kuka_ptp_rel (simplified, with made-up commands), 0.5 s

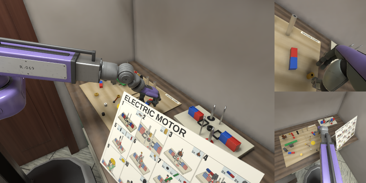R joints 25 77 66 9 -41 -15, 646 -234 72, 0 0 -100, 97 -25 0, 30, tips 15 25 122, 24 70 123, 6 70 123, -8 31 79, -18 32 70. Torso joints 696. Base. Camera 285 -751 584, 41 72 -57, 86 -51 -3

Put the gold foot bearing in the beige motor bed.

PTP_REL {A1 0.39, A2 -3.46, A3 9.8, A4 2.17, A5 3.18, A6 -2.48}
GRIP(21.2)
SET_thumb({thumb_x -0.1, thumb_y 3.2, thumb_z -0.1})
SET_index({index_x 0.0, index_y -3.6, index_z 0.0})
SET_middle({middle_x 0.2, middle_y -6.5, middle_z 0.2})
